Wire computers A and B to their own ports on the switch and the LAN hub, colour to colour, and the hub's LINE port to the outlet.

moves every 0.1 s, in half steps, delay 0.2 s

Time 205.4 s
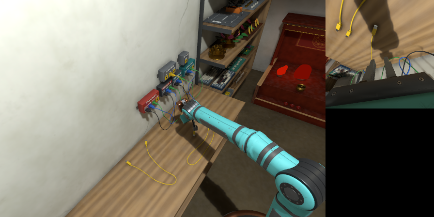C544 R527728459500587550411523461025

hold
R502500496494492493507
R503500497490482489500
R505502498484472482500
R505504498481466480500
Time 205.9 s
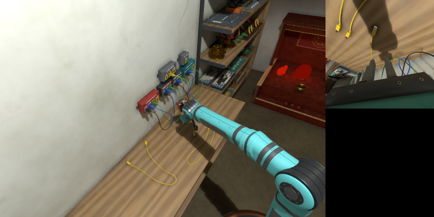C544 R527729459500588548413523457032

R508504498479462479500
R508504498477460481500
R510504497477458484500
R510506498476458485500
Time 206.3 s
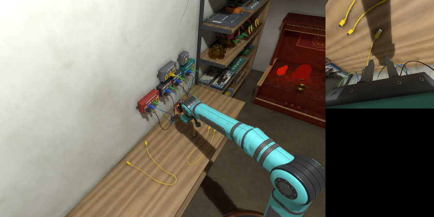C544 R528730459502593538426527438032

R510506498476456488500
R510504499475456487500
R509504498475456491500
R509506499476456492500
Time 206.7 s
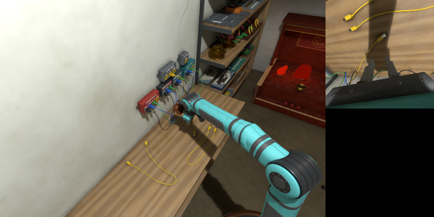C544 R529731459502596527443523421032

R508506498476456495500
R510506497476456496500
R508506499476456499500
R508506499477456499500
